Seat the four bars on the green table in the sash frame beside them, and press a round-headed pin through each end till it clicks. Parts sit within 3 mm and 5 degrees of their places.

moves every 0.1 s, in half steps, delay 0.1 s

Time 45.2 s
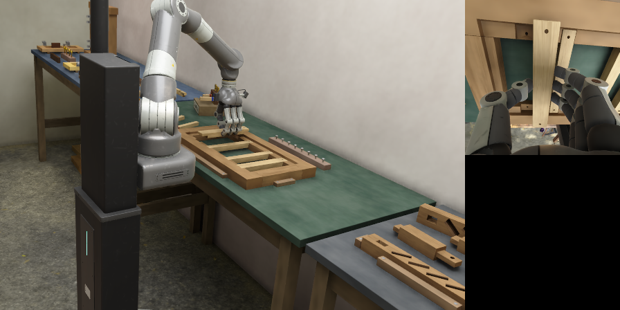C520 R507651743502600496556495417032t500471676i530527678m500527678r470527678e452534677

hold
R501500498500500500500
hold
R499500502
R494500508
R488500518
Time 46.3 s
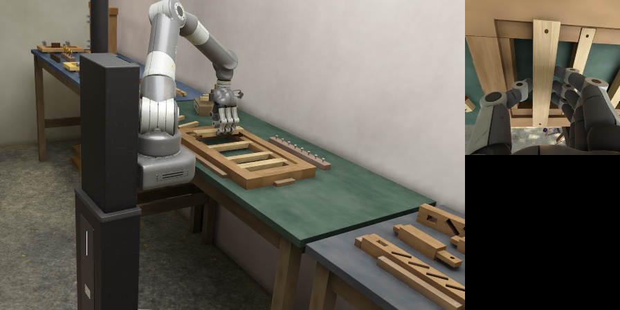C520 R502653749502600496555495417032t500471676i530527678m500527678r470527678e450538681

R500520500
R501518498
R501516498
R500516500
R500514500
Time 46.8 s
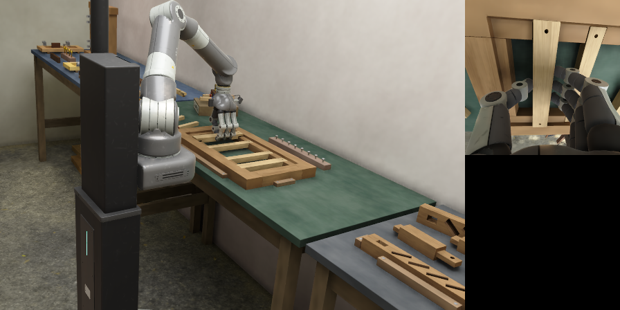C520 R503659749502600496555496417032t500471676i530527678m500527678r470527678e450540684

R500514500
R500512500
hold
hold
hold
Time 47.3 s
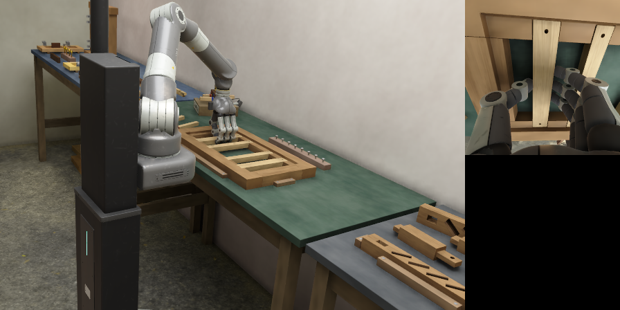C520 R502662750502600496555496417032t500471676i530527678m500527678r470527678e450542685

Rt500510497i500495498m500494498r500494498
R500500500t500500501i500499500m500499500r500499500
Rt500499500i500501500m500502500r500502500
Rt500498500i500503500m500503500r500503500
Rt500497499i500504500m500504500r500504500
Rt500493499i500507500m500507500r500507500
R501498498i500505500m500505500
Rt500496500
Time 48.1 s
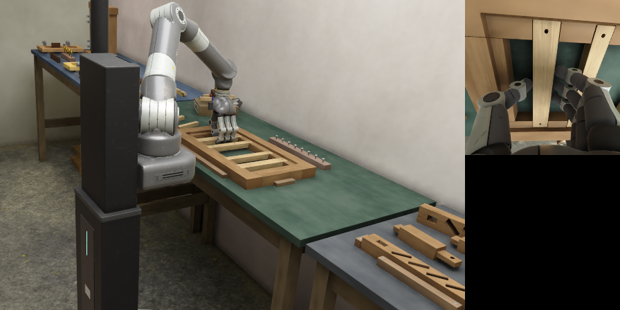C520 R502662750502600496555496417042t500467676i530532678m500532679r470532679e450542685

R500496500r500501499
R500488500
R500474500
R498456499
R500446500e491482482
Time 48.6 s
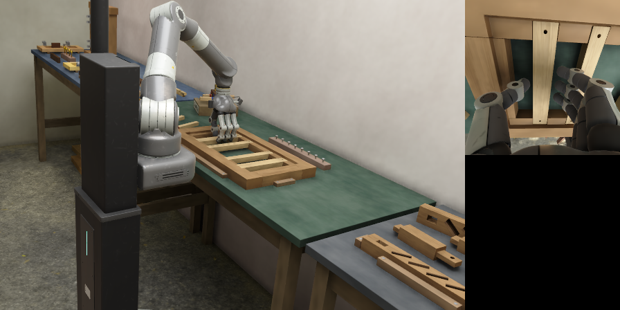C520 R502659750502600496555496417049t500463676i530535678m500535679r470535678e450540684

R500456500
R500472500
R501488498
hold
hold
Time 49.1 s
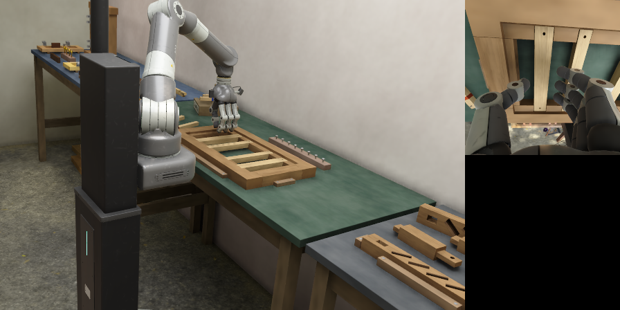C520 R502649750502600496555496417049t500463676i530535678m500535679r470535678e449537680

hold
Rt500496502i500506502m500504501r500506502
Rt500483505i500525504m500518504r500528504
Rt500467505i500558497m500533503r500562495
Rt500455500i500569486m500545499r500573483
Rt500462496i500555481m500536496r500558477
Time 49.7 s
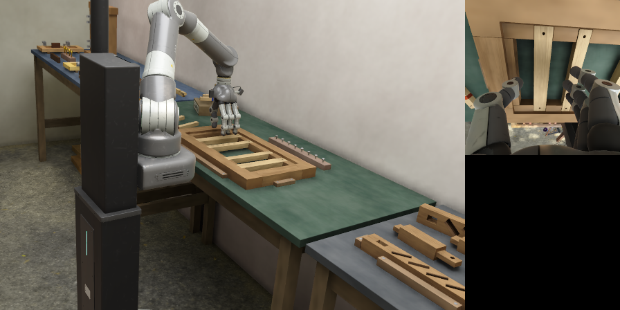C520 R502649749502600496555496417094t500442681i530575681m500559683r470579680e449537680

Ri500529485m500523496
Rt500487496i500516489m500510497r500513489
Rt500491497i500511491r500506495
Rt500496499m500500499
R508500496500498500500t500507499m500491500
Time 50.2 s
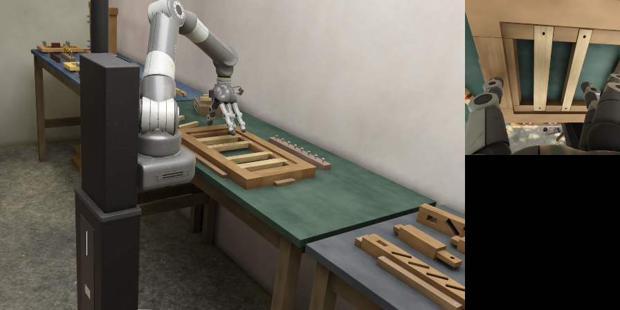C520 R502649749502600496555496417152t500408676i530622659m500590678r470625657e449537680

R520500491500496500500t500512500m500488500
R535498485500496500500t500511499m500488500
R544498481500496500500t500509499m500489499
R548500479500494500500t500508500m500489500
R549500478500494500500t500507500m500488500
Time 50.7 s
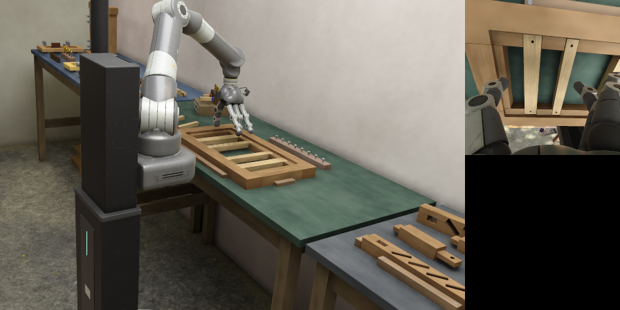C520 R511649746502600496558496419126t500422676i530621660m500572678r470625657e452537680

R549500478502494501500t500507500m500488500
R546500478502494501500t500507500m500488500
R549500478500494500500t500508500m500488500
R549500478500494500500t500508499m500488500
R549500478500496500500t500509499m500488500
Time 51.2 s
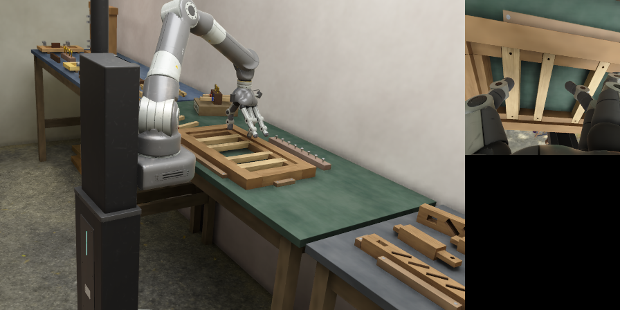C520 R524649740502600497563496423098t500432676i530621660m500554678r470625657e460536679

R549500478501496498500t500509500m500488500
R548500479501494498500t500510500m500488500
R548498479500494500500t500510500m500488500
R549500478500494500500t500510500m500488500
R548500479500494500500t500511500m500488500
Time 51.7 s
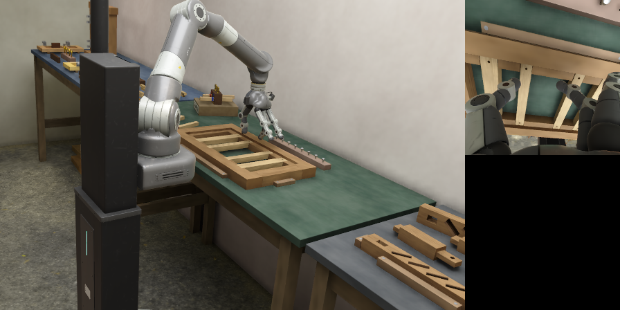C520 R538649734502600497567497426067t500446676i530621660m500536678r470625657e468537679

R548500479500494500500t500512500m500488500
R549500478500494500500t500512500m500489500
R549500478500494500500t500512500m500495500
R549500478501496498500t500512500m500496500
R549500478501496498500t500512500
